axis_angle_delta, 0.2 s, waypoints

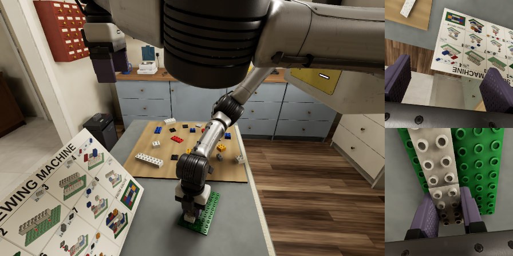R 425 136 29, 0 -1 -100, -91 40 -1, 31. L 614 49 443, 0 0 -100, 0 100 0, 94. Base. Camera 437 516 549, -3 -86 -50, -100 3 0

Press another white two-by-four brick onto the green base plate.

right position: 0.0 0.0 -1.0; rotation: -0.16 -0.87 -0.47 0.1; gripper: 0.0
left position: 0.0 0.0 0.0
base: 0.0 0.0 0.0
